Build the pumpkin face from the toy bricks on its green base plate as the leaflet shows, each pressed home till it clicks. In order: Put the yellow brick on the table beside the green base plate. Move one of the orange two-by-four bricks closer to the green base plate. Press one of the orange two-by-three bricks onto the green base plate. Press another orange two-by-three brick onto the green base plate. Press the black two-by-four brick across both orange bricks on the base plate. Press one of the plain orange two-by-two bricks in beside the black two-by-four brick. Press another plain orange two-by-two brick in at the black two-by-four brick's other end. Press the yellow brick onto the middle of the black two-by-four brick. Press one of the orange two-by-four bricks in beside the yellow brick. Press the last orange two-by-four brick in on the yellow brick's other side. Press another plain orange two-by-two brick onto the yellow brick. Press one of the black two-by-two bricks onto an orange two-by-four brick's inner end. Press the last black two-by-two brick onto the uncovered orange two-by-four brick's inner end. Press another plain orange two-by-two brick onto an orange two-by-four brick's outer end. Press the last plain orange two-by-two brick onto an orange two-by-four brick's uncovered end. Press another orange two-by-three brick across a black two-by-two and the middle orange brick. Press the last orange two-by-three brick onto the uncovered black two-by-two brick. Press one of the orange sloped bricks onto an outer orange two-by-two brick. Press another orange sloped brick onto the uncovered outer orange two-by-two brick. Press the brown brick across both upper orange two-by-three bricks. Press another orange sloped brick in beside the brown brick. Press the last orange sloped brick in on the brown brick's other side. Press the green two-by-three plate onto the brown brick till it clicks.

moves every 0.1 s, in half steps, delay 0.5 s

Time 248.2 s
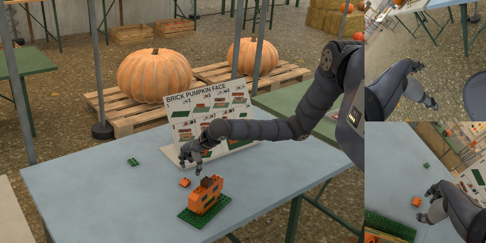C528 R508698525501600500425501566033t515514625i515580626m506543574r490540566l479539559e603659534 L597703379506600503598494517096t515512623i521394624m504394625r487393622l472396602e694630386

R501500498
hold
hold
R501514498t500503500i501497500
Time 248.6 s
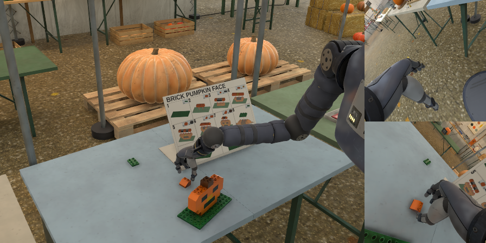C528 R504708531500600500426500567033t515514625i515580626m506543574r490540566l479539559e602659535 L597703379506600503598494517096t515512623i521394624m504394625r487393622l472396602e694630386

R502528497t500505500i501494500
R502532497t500505500
R501526498t500505500i500494500
R500516500t500504500i500494500
Rt500504500i500494500
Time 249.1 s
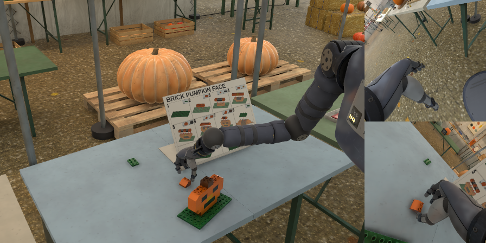C528 R504708531500600500426500567033t515514625i515580626m506543574r490540566l479539559e602659534 L597703379506600503598494517096t515512623i521394624m504394625r487393622l472396602e694630386

Rt500505500i500493500
R500500500t500505500i500493500
Rt500501499i500497499
Rt501514496i502485495m500500498r500500499l500500499
